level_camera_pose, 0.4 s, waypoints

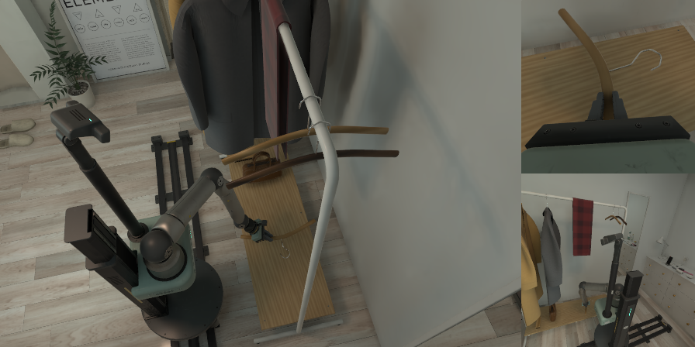R -23 1970 827, 63 77 -9, -1 -10 -99, 15. Base. Camera 2085, -3 85 53, 100 4 0
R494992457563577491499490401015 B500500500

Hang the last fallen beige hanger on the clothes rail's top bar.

R500960437566571475497469405000
